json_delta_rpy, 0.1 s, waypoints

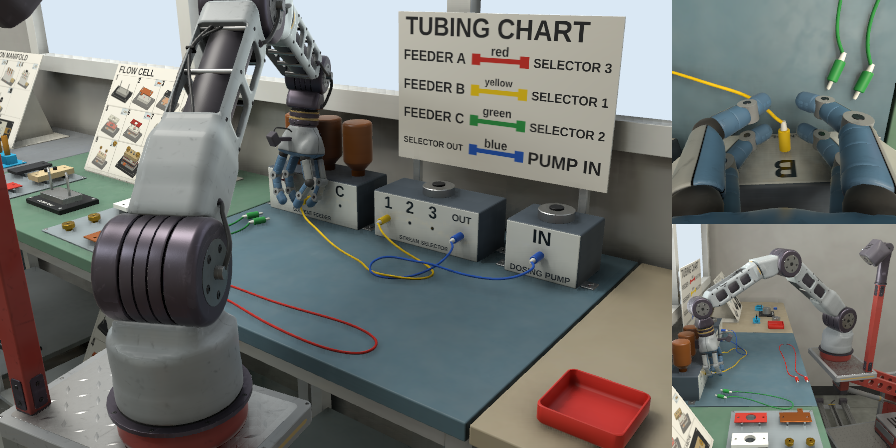R 888 204 56, -19 5 -98, 22 97 0, 23, tips 18 -20 147, 18 19 147, -18 21 147, -18 -21 147. Base. Camera -270 -540 512, 82 46 -35, 48 -88 -3

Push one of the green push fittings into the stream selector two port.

{"arm": {"position": {"x": -9.7, "y": 4.8, "z": 15.7}, "rotation": {"roll": -0.3, "pitch": 0.5, "yaw": 0.5}, "grip": 0.19, "thumb": {"thumb_x": 0.0, "thumb_y": -0.2, "thumb_z": 0.0}, "index": {"index_x": 0.0, "index_y": 0.6, "index_z": 0.1}, "middle": {"middle_x": 0.0, "middle_y": -0.4, "middle_z": 0.1}, "ring": {"ring_x": 0.0, "ring_y": 0.6, "ring_z": 0.1}}, "base": {"forward": 0.0, "left": -0.3, "turn_left": 0.0}}
